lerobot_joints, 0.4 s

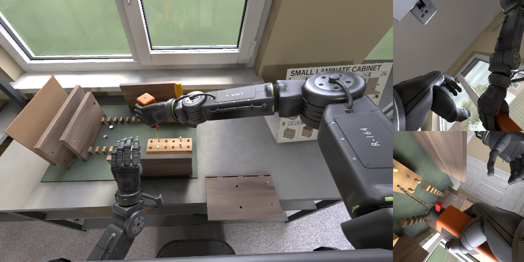R joints 87 18 -108 94 -4 -2 8, 533 156 942, 76 56 -33, -61 78 -10, 25, tips 13 11 105, 17 55 106, 4 43 100, -11 41 96, -23 48 90. L joints -29 17 -18 125 23 46 -36, 380 151 968, 99 1 15, 14 13 -98, 37, tips 12 -15 105, 18 -64 105, 3 -64 105, -10 -64 102, -23 -66 91. Torso joints 682. Base. Head -2 52. Camera 129 -2 1345, 61 -2 -79, -4 -100 0
{"right_j1.pos": 87.4, "right_j2.pos": 17.6, "right_j3.pos": -108.3, "right_j4.pos": 93.9, "right_j5.pos": -4.0, "right_j6.pos": -1.8, "right_j7.pos": 8.1, "right_grip.pos": 31, "right_thumb_x.pos": 13.3, "right_thumb_y.pos": 11.3, "right_thumb_z.pos": 105.4, "right_index_x.pos": 17.0, "right_index_y.pos": 55.3, "right_index_z.pos": 106.3, "right_middle_x.pos": 4.1, "right_middle_y.pos": 43.1, "right_middle_z.pos": 99.8, "right_ring_x.pos": -10.5, "right_ring_y.pos": 41.1, "right_ring_z.pos": 96.2, "right_little_x.pos": -23.3, "right_little_y.pos": 48.4, "right_little_z.pos": 89.8, "left_j1.pos": -29.0, "left_j2.pos": 17.0, "left_j3.pos": -18.1, "left_j4.pos": 124.8, "left_j5.pos": 23.4, "left_j6.pos": 46.2, "left_j7.pos": -36.3, "left_grip.pos": 45, "left_thumb_x.pos": 12.4, "left_thumb_y.pos": -14.8, "left_thumb_z.pos": 104.7, "left_index_x.pos": 17.5, "left_index_y.pos": -63.9, "left_index_z.pos": 105.3, "left_middle_x.pos": 3.2, "left_middle_y.pos": -64.0, "left_middle_z.pos": 105.0, "left_ring_x.pos": -10.3, "left_ring_y.pos": -63.9, "left_ring_z.pos": 102.2, "left_little_x.pos": -23.3, "left_little_y.pos": -65.9, "left_little_z.pos": 91.4, "t1.pos": 682.2, "forward.pos": 0.0, "left.pos": 0.0, "turn_left.pos": 0.0, "pan.pos": -2.0, "tilt.pos": 52.0}

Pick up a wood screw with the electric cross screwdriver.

{"right_j1.pos": 92.3, "right_j2.pos": 17.8, "right_j3.pos": -109.5, "right_j4.pos": 95.7, "right_j5.pos": -1.7, "right_j6.pos": -2.0, "right_j7.pos": 10.1, "right_grip.pos": 13, "right_thumb_x.pos": 9.9, "right_thumb_y.pos": 34.3, "right_thumb_z.pos": 103.4, "right_index_x.pos": 16.8, "right_index_y.pos": 39.5, "right_index_z.pos": 102.0, "right_middle_x.pos": 4.1, "right_middle_y.pos": 32.0, "right_middle_z.pos": 92.6, "right_ring_x.pos": -8.2, "right_ring_y.pos": 33.1, "right_ring_z.pos": 91.5, "right_little_x.pos": -20.8, "right_little_y.pos": 41.1, "right_little_z.pos": 87.0, "left_j1.pos": -29.1, "left_j2.pos": 17.1, "left_j3.pos": -18.1, "left_j4.pos": 124.8, "left_j5.pos": 23.4, "left_j6.pos": 46.3, "left_j7.pos": -36.3, "left_grip.pos": 45, "left_thumb_x.pos": 12.2, "left_thumb_y.pos": -14.2, "left_thumb_z.pos": 104.8, "left_index_x.pos": 17.4, "left_index_y.pos": -64.4, "left_index_z.pos": 105.3, "left_middle_x.pos": 3.2, "left_middle_y.pos": -64.0, "left_middle_z.pos": 105.1, "left_ring_x.pos": -10.2, "left_ring_y.pos": -64.1, "left_ring_z.pos": 102.1, "left_little_x.pos": -23.1, "left_little_y.pos": -66.4, "left_little_z.pos": 91.3, "t1.pos": 682.4, "forward.pos": 0.0, "left.pos": -0.1, "turn_left.pos": 0.0, "pan.pos": -2.1, "tilt.pos": 51.9}
